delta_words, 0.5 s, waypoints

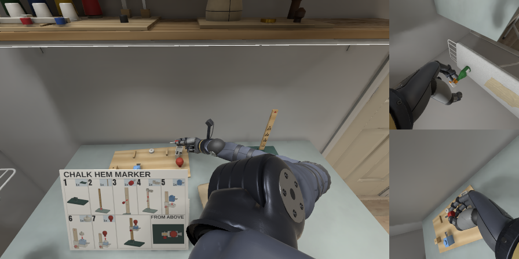R -78 554 585, -97 18 14, 22 58 78, 5, tips 14 36 123, 24 59 125, 3 53 123, -10 43 56, -22 42 51. L -576 328 85, -85 37 -38, 21 -43 -88, 38, tips 15 -20 125, 24 -73 125, 6 -73 125, -10 -40 66, -22 -39 59. Base. Head -63 39. Camera 1457, 0 63 78, 100 0 0

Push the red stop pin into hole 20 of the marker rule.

R right 134 up 6 near 4 tipnear 10 cw 25 tipleft 14 close 5t502523491i497484494m502489494r500499500l501500500 L down 1 open 1t500500500i500500500m500500500r500499499l500500500 B500500500 E500500
